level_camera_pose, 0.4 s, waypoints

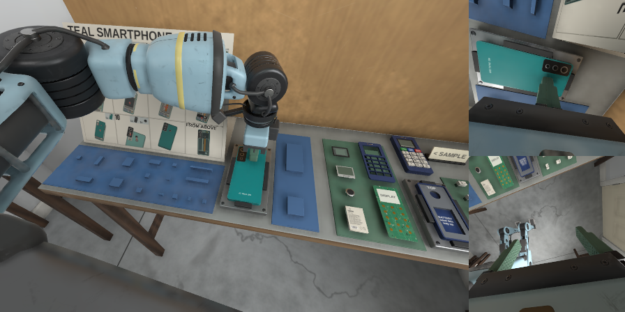R 433 129 -49, 0 100 0, 96 0 -28, 110. L 50 382 322, -1 100 0, 17 0 99, 0. Base. Head 16 50. Camera 415, 0 77 64, 100 0 0
R608532238500600500596500472110 L512596331499600500517500599000 B500500500 E500500

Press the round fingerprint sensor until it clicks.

L506578327500600500517500598040
